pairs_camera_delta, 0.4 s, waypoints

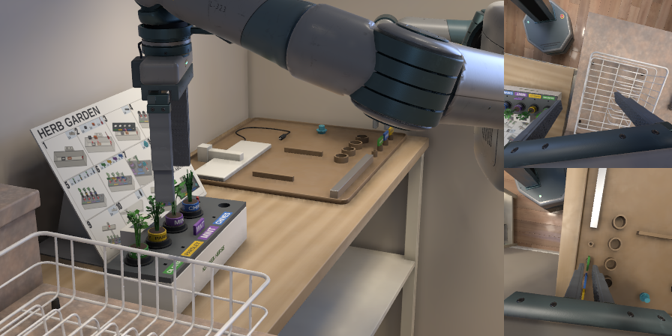R 353 -120 2190, 1 94 33, -91 -13 39, 20. L -106 8 1085, 2 94 33, -7 33 -94, 128. Base. Camera 697, -2 -94 -33

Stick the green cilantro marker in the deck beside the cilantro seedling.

R: position x=+0 y=+38 z=+12 | L: position x=+0 y=+0 z=+0 | base forward=+0 left=+0 turn_left=+0.0
